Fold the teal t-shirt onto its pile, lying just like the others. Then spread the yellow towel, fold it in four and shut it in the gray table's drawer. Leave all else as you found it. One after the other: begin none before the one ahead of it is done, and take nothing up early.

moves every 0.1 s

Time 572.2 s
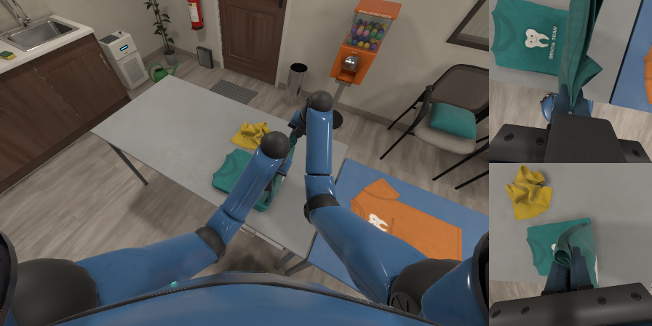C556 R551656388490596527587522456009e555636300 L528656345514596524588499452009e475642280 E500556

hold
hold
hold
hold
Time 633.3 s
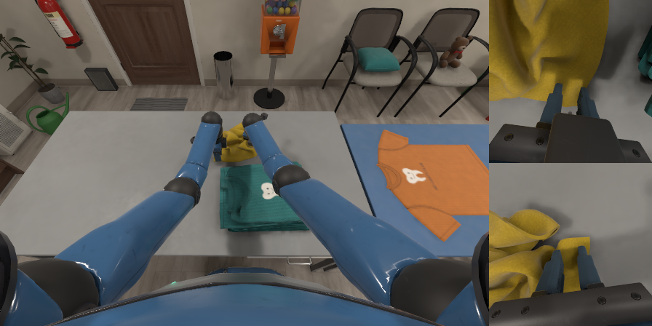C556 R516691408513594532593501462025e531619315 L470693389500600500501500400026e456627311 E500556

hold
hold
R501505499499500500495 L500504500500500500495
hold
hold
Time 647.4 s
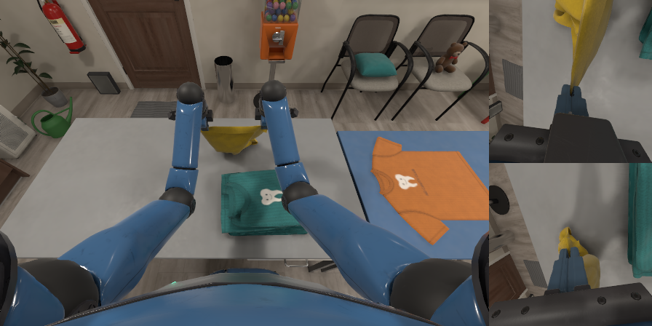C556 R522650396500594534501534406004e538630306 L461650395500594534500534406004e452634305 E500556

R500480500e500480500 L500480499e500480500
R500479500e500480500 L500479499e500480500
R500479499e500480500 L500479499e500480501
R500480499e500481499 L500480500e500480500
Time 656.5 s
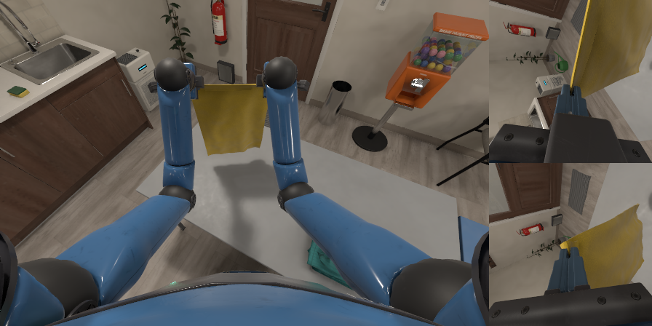C556 R521606403500564577500577436004e537627307 L459606402500564576501576436004e454630307 E500556

B506532542
B504523530
B502512517
hold
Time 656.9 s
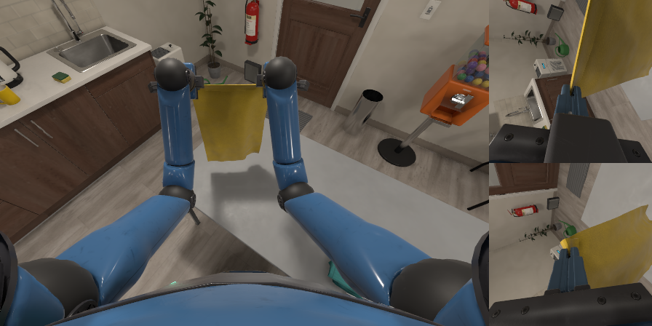C556 R522606403500564577500577436004e538627307 L459606402500564577501577436004e455630307 E500556

hold
hold
hold
hold
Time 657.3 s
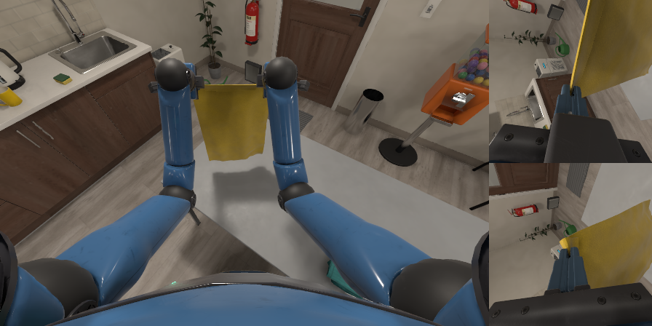C556 R521606404499564577500577436004e534628307 L458605402499564577500577436004e451630308 E500556

hold
hold
hold
hold
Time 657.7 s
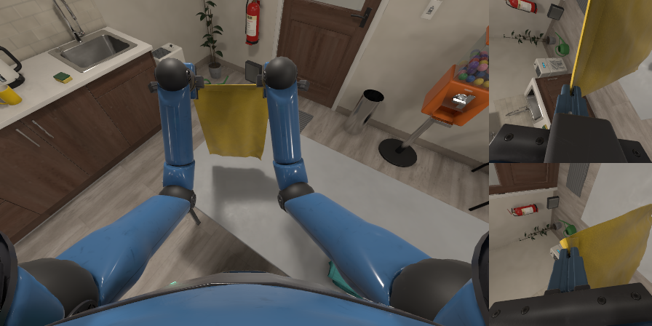C556 R521606404500564577500577436004e537628307 L459606402500564577501577436004e454630308 E500556

hold
hold
hold
hold
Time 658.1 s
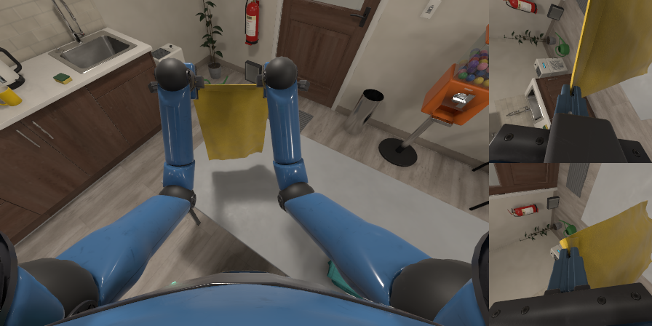C556 R521606404499564577500577436004e535628307 L459605402499564577501577436004e452630308 E500556

R494501502500498500500 L495501497500498500500
R491502504501496500500 L492502495500495500500
R488502507501493500500 L489503493500493500500
R484504509501491501500 L487504490500491500500
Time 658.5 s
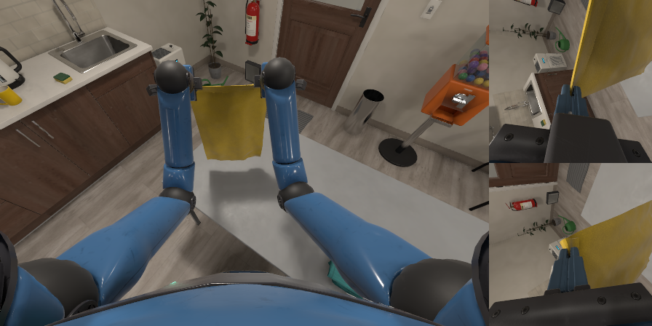C556 R517607406495564577504577437004e536627307 L456606401495564576505576436004e453631306 E500556

R480505511501489501500 L484505489500489500500
R478505511502488500500 L482505489500488500500
R476504512502488500500 L482505488500488500500
R475505512501488501500 L483506488500488500500
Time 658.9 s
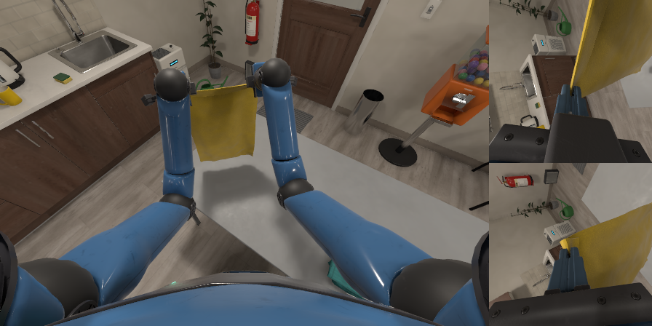C556 R508609411481562576514578439004e535626309 L448609396482564574515577438004e452634303 E500556

R475505511501488501500 L484505489500488500500
R476505511502488501500 L485505489500488500500
R476504511502489501500 L485505489500489500500
R476504510501489500500 L486505490500489500500
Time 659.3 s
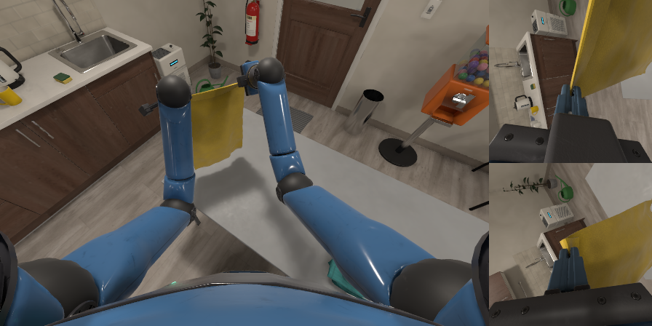C556 R497612417467560573523580444004e534623311 L441611391469564570526577441004e452636300 E500556

R475505509501489500500 L486505490500489500500
R475504509501489501500 L487505490500489500500
R475505509502489501500 L487505491500489500500
R475504509502489501500 L488505491500489500500
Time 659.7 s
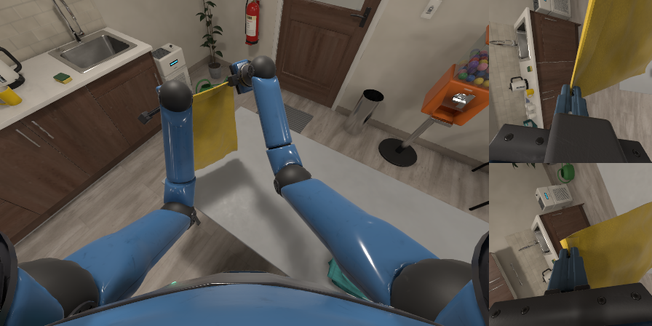C556 R486614421455559567531581450004e532618315 L435614387458564564535577446004e453637298 E500556

R476504508501489500500 L489505492500489500500
R476504508501490500500 L490505492500489500500
R475505507501490501500 L490505492500490500500
R474504507501490501500 L489504492500490500500
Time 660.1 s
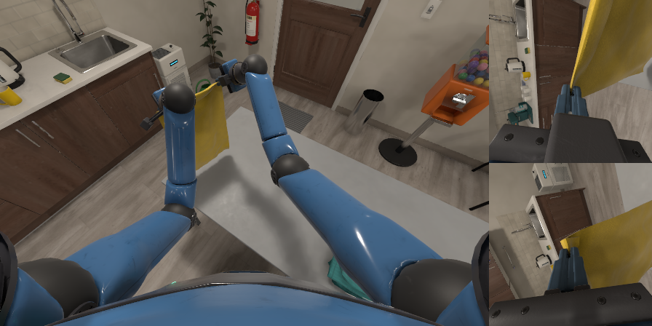C556 R475617425445558560538582456004e530611319 L430616383448564556543577453004e453638297 E500556

R475503507502490500500 L489504493500490500500
R476504506502490500500 L490504494500490500500
R477504505501491501500 L492504494500491500500
R480503505501492501500 L493504494500492500500
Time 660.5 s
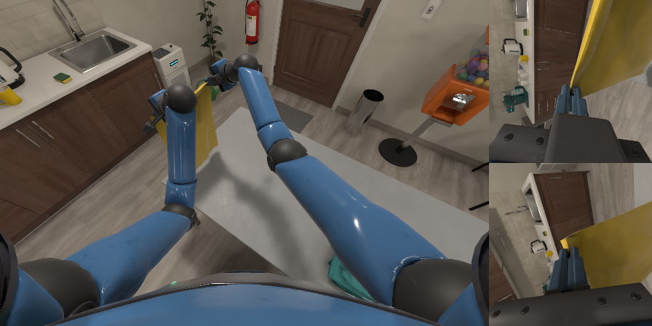C556 R464619428436556552543583464004e527601323 L426618381440564548550577460004e453638297 E500556

R485502504501493500500 L495503496500493500500
R489501502501495500500 L496501497500495500500
hold
R499500499
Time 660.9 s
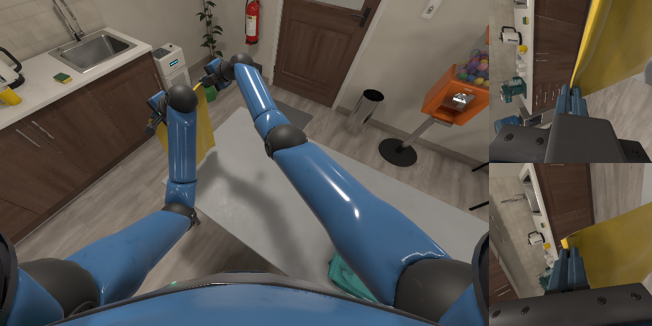C556 R459620430432556548546583468004e525593326 L424619380437564544552577463004e453638298 E500556

hold
hold
hold
R500499500
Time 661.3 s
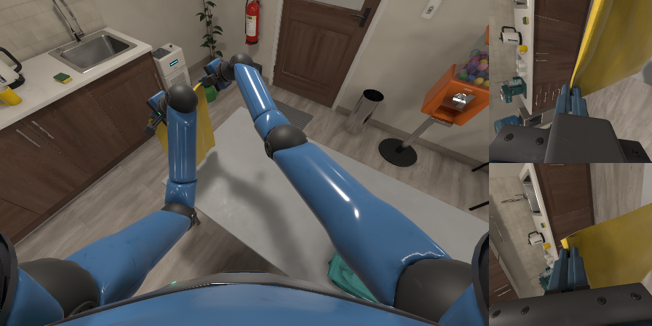C556 R459620430432556548546583468004e525593326 L424619380437564544552577463004e453638298 E500556

R499499500 L499500500
hold
R499499500 L499500499
hold
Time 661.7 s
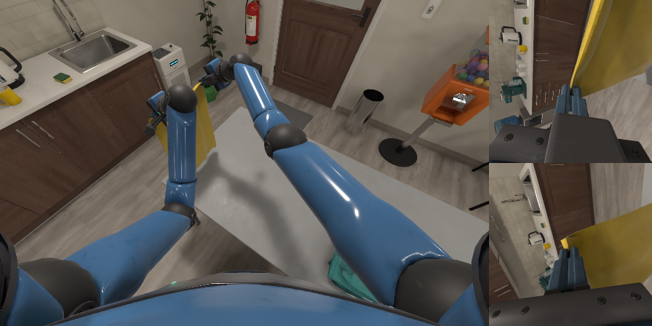C556 R458620430432556548546583468004e525592326 L424619380437564544552577463004e453638298 E500556

L500499499
hold
hold
R502504498 L502504499500500499500
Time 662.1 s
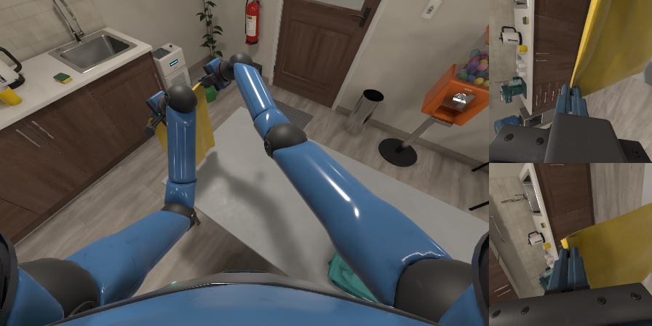C556 R458620430432556548546583468004e525592326 L423619380437564544552577463004e453638298 E500556

R503509497499500499500 L503510497
R505515496 L505515496499500498500
R507519495499499498500 L507519495498500497500
R511521492499499497500 L511520492498499497500
